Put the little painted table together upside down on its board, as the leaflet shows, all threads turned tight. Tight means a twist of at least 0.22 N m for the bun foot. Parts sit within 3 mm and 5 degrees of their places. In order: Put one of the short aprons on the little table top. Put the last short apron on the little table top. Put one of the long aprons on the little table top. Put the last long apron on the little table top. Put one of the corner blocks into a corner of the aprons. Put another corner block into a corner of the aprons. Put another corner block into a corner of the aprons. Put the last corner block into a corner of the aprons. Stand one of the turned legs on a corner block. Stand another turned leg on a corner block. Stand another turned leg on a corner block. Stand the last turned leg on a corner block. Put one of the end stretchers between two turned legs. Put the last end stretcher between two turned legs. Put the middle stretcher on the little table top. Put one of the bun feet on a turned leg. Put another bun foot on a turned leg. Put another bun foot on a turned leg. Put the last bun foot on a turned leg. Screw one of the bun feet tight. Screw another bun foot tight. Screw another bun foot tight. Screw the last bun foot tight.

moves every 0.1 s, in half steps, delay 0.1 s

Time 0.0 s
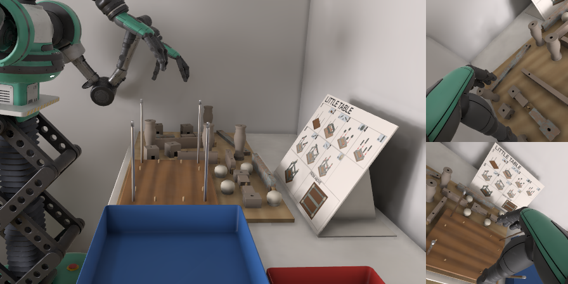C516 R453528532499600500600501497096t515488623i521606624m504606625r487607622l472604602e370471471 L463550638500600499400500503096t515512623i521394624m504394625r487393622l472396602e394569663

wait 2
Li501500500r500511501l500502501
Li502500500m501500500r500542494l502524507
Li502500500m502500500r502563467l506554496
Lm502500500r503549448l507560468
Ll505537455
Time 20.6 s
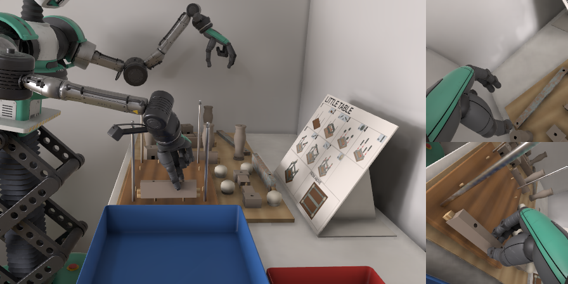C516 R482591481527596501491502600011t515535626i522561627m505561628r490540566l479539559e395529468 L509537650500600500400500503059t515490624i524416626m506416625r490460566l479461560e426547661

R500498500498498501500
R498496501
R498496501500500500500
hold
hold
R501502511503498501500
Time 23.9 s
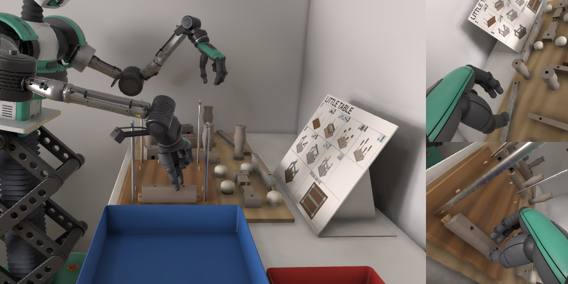C516 R482591486525597505491497600020t515530626i521566627m505566627r490540566l479539559e394529468 L501550619500600500419500558033t515478624i524430625m506429625r490460566l479461559e424556655

R497448493503548505500t500497499i502502499m501501499 L475542397498556501500t500495499i500503499m500503499l501500500e504498489
R498450492503554505500 L475542397498556501500t500503501i501498501m500498501r500500501l500500501e508492488
R500450491503556505500 L475542399498556501500e511482491
R501450493505554506500 L476546401497556499500e515474489
R501450493505554506500 L477550407497552499500e514478478
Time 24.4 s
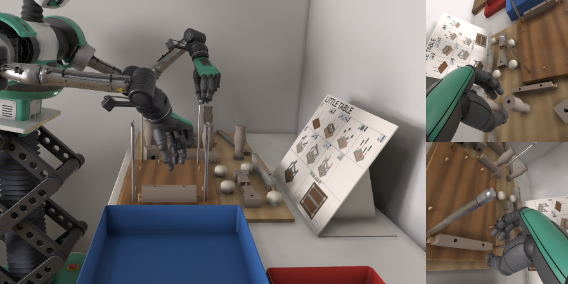C516 R481578484520598496534497594031t515524624i524570625m506570626r490540566l479539559e383524462 L493562592499600501458499591027t515474624i524431626m506431625r490460566l479461560e425555652

R500450491504554505500 L483562424498540501500e505496469
R500450491504554505500 L488576446500530500500
R500450491506554504500 L494586472500516500500
R501450493506556504500 L498586490499506498500
R500450491506556504500 L500574500
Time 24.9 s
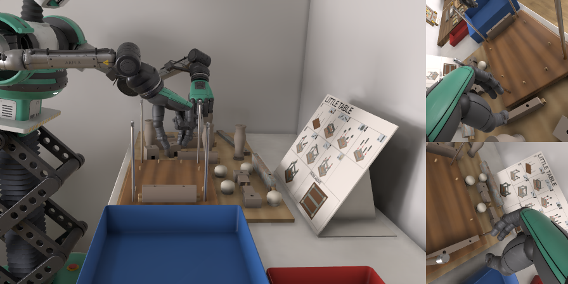C516 R481565481512599492575497566031t515524624i524570625m506570626r490540566l479539559e375521460 L489580574499600501491499600028t515475624i524431626m506431626r490460566l478461560e426555646

R500450491508554503500 L500556500
R499450489508554503500 L500530500
R499450489508554503500 L500510500500500500500
R500450491508554503500
R498452492507554501500 L498498501
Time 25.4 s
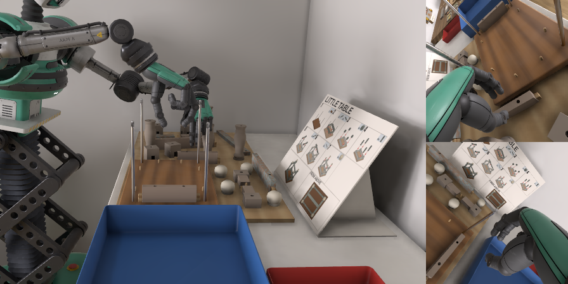C516 R480552478505600494598497521031t515524624i524570625m506570626r490540566l479539559e373519459 L489592574500600500491500600028t515475624i524431626m506431626r490460566l478461560e423560645

R500452491507556501500
R499452489507554501500
R500460491507544501500
R499470494505532502500
R499484498503518501500
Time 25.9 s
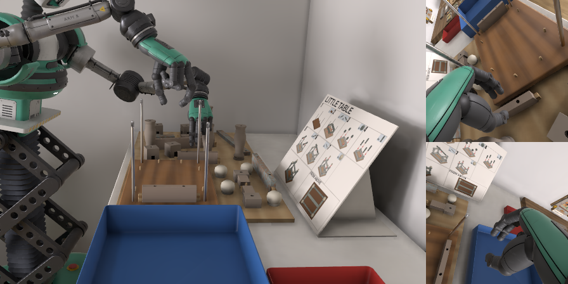C516 R480540476502600499596498474031t515524624i524570625m506570626r490540566l479539559e377517460 L489592574500600500491500600028t515475624i524431626m506431626r490460566l478461560e423560645

R500494500
hold
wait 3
R498502501
hold
hold
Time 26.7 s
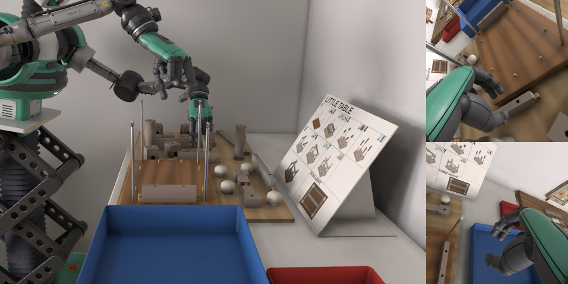C516 R480538476501600500594499466031t515524624i524570625m506570626r490540566l479539559e378516461 L489592574500600500491500600028t515475624i524431626m506431626r490460566l478461560e423560645

hold
L499510503
L498522505
L496534506
L497540503
L499536503
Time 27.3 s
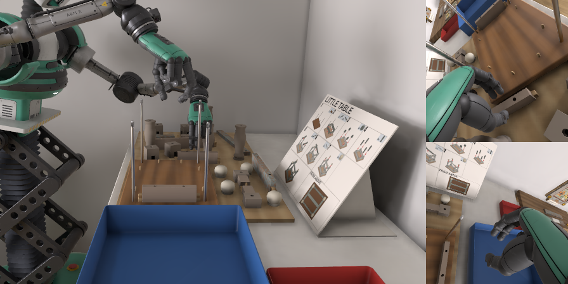C516 R480538476501600500594499466031t515524624i524570625m506570626r490540566l479539559e378516461 L488596575500600500491500600028t515475624i524431626m506431626r490460566l478461560e422561646

L498526501
L500514500
hold
L500498500
hold
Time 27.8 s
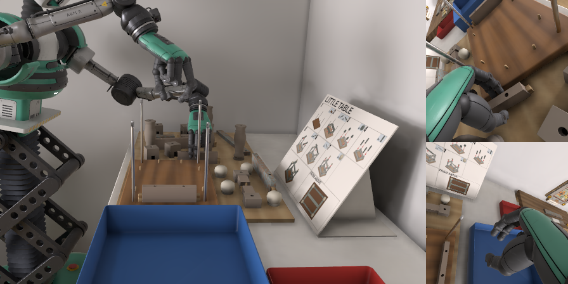C516 R480538476501600500594499466031t515524624i524570625m506570626r490540566l479539559e378516461 L488602575500600500491500600028t515475624i524431626m506431626r490460566l478461560e421563646

Lt500493500i497507500m498507500
Lt500488500i498506500m497506501
Lt501488500i499506500m498507500
Lt501492500i499506500m499507499
Lt501492500i499506500m500509499
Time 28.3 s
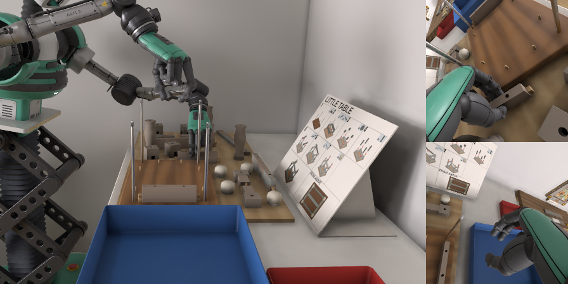C516 R480538476501600500594499466031t515524624i524570625m506570626r490540566l479539559e378516461 L488602575500600500491500600014t515466625i522437626m504437626r490460566l478461560e421563646

Lt501487497
Lt501482495i500508498m501510497
Li500509498m501510496
Lt500482494
Lt499483495
hold
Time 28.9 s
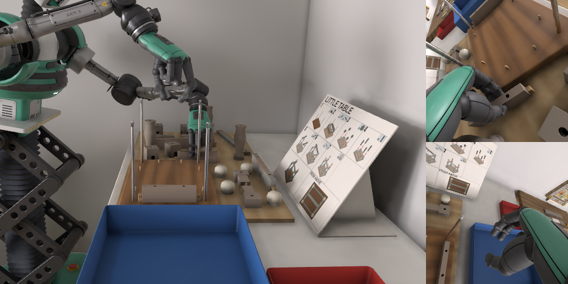C516 R480538476501600500594499466031t515524624i524570625m506570626r490540566l479539559e378516461 L488602575500600500491500600011t515465626i522439627m504439628r490460566l478461560e421563646

hold
L500476500
L500446500
L500412500
L498394501
L499384498
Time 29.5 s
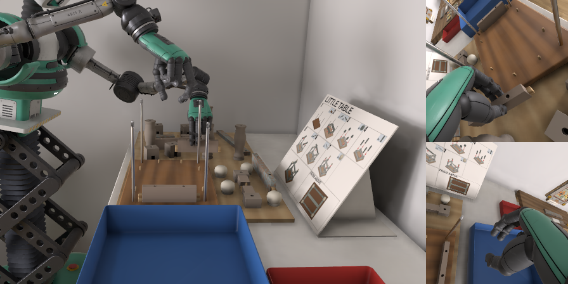C516 R480538476501600500594499466031t515524624i524570625m506570626r490540566l479539559e378516461 L488589575500600500491500600011t515465626i522439627m504439628r490460566l478461560e423560646

L499384498
L497384497e527444496
L492384493e528434503
Re500492500 L482390480e524434500
L471398465e520436495
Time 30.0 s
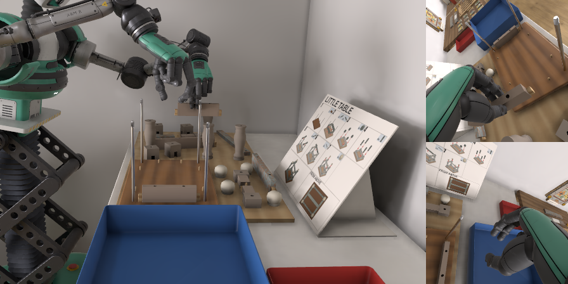C516 R480538476501600500594499466031t515524624i524570625m506570626r490540566l479539559e378516461 L487558574500600500491500600011t515465626i522439627m504439628r490460566l478461560e429547646

L457410449e515446484
L447426437
L440448427
L440474427
L451520441
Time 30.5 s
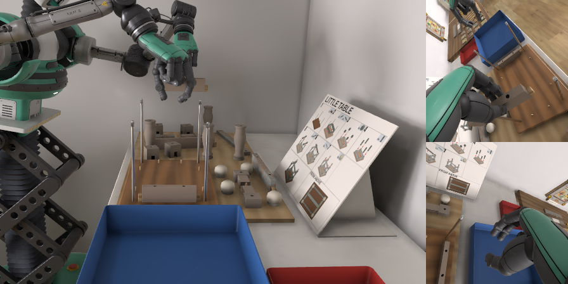C516 R480538476501600500594499466031t515524624i524570625m506570626r490540566l479539559e377515461 L474539558500600501491499600011t515465626i522439627m504439628r490460566l478461560e433535641

L466560460
L485582481
L495588494
L500592500
L501592502
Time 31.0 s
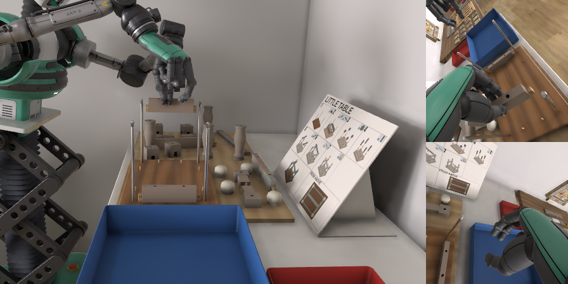C516 R480538476501600500594499466031t515524624i524570625m506570626r490540566l479539559e377515461 L468557551500600500491500600011t515465626i522439627m504439628r490460566l478461560e430544639

L500590500
L500590500
L500590500
L501588502e484532512
L501574502500500500500
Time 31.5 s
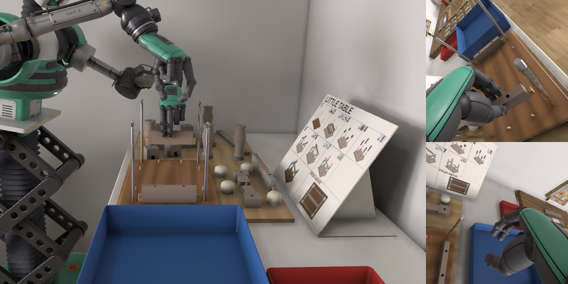C516 R480538476501600500594499466031t515524624i524570625m506570626r490540566l479539559e377515461 L468581551500600500491500600011t515465626i522439627m504439628r490460566l478461560e425556642

L498556501
L498528501
L500508500
hold
L500498500
L499498503
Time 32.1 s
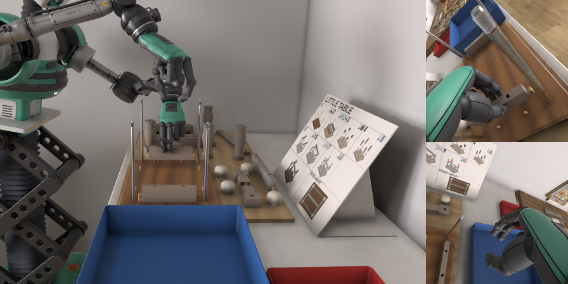C516 R480538476501600500594499466031t515524624i524570625m506570626r490540566l479539559e377515461 L468591551500600500491500600011t515465626i522439627m504439628r490460566l478461560e423560643

L499500512
L497500521
L495500527
L494502525
L496504515500502500500
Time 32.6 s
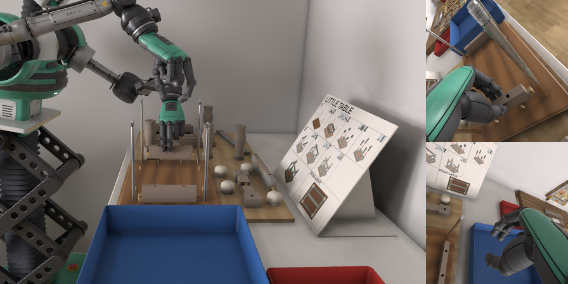C516 R480538476501600500594499466031t515524624i524570625m506570626r490540566l479539559e377515461 L468591555500600500491500600011t515465626i522439627m504439628r490460566l478461560e422561646

L500504504
L500502500
L500504500
L500508500
L500510500
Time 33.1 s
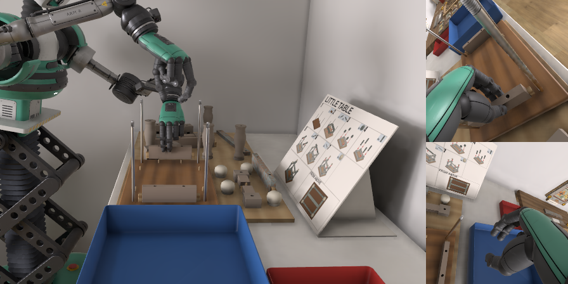C516 R480538476501600500594499466031t515524624i524570625m506570626r490540566l479539559e377515461 L467592557500600500492500600011t515465626i522439627m504439628r490460566l478461560e421562648

L500510500
L500510500
L498512501
L498512501
hold
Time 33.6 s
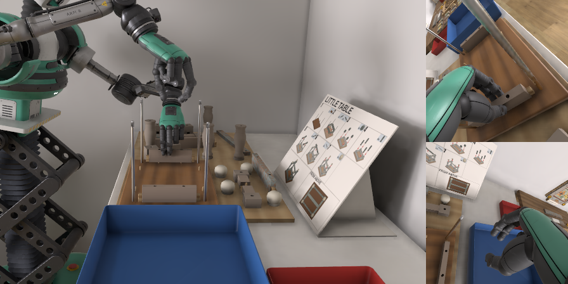C516 R480538476501600500594499466031t515524624i524570625m506570626r490540566l479539559e377515461 L467595557500600500492500600011t515465626i522439627m504439628r490460566l478461560e421563648

hold
L500500500499500498500t498496498i499506498m500507497
Lt499499499i500502499m500503499
Lt500499500i500499500m500499500
L500496500t500499500i500497500m500498500
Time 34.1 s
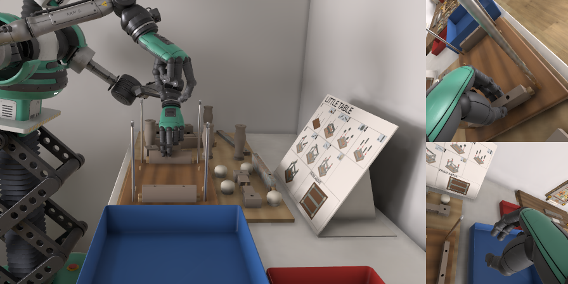C516 R480538476501600500594499466031t515524624i524570625m506570626r490540566l479539559e377515461 L467596557501600500492500600013t515468626i522440627m504440627r490460566l478461560e420564648

L500486500t501500500i500497500m500497500
L498472501500498500500t500502500i500497500m500497500
L500452509501492502500t500506500i500496500m500495500
L500436524500486500500t500508499i500494499m501492499
L501420539500474500500t500508498i501494498m502493498
